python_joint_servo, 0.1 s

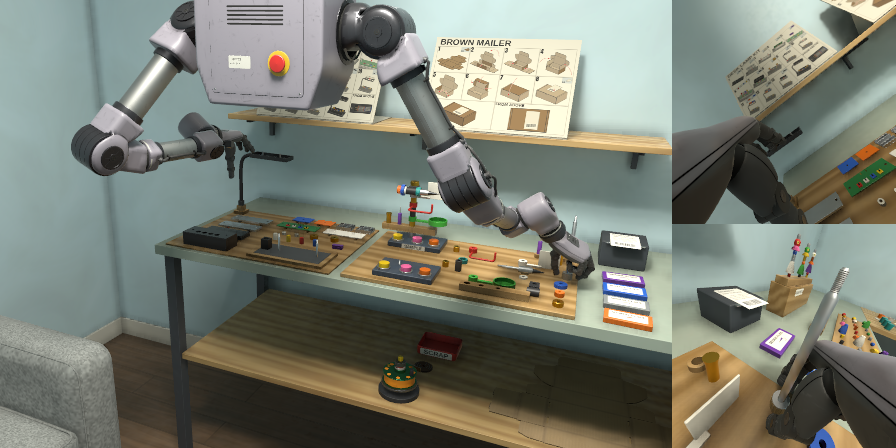R joints 0 31 63 -7 -42 97, 430 -623 813, 32 6 -95, 17 -99 0, 38, tips 15 20 125, 23 74 125, 5 74 125, -11 40 66, -27 38 60. L joints -44 21 136 -17 -27 34, 339 310 1030, 50 0 -86, -86 0 -50, 96, tips 15 12 123, 26 -105 124, 5 -106 125, -16 -106 122, -40 -102 103. Torso joints 651. Base. Camera -1104 -601 1377, 88 37 -30, 39 -92 2
right.servo_j([0.000, 0.535, 1.103, -0.129, -0.737, 1.694])
right.gripper.move(0.038)
right.move_thumb(0.015, 0.020, 0.125)
right.move_index(0.023, 0.074, 0.125)
right.move_middle(0.005, 0.074, 0.125)
right.move_ring(-0.011, 0.040, 0.066)
right.move_little(-0.027, 0.038, 0.060)
left.servo_j([-0.773, 0.359, 2.382, -0.290, -0.475, 0.592])
left.gripper.move(0.096)
left.move_thumb(0.015, 0.012, 0.123)
left.move_index(0.026, -0.105, 0.124)
left.move_middle(0.005, -0.106, 0.125)
left.move_ring(-0.016, -0.106, 0.122)
left.move_little(-0.040, -0.102, 0.103)
torso.move(0.651)
base.move(0.000, 0.000, 0.000)

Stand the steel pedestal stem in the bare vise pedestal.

right.gripper.move(0.034)
right.move_thumb(0.015, 0.024, 0.125)
right.move_index(0.023, 0.071, 0.125)
right.move_middle(0.005, 0.071, 0.125)
right.move_little(-0.027, 0.038, 0.059)
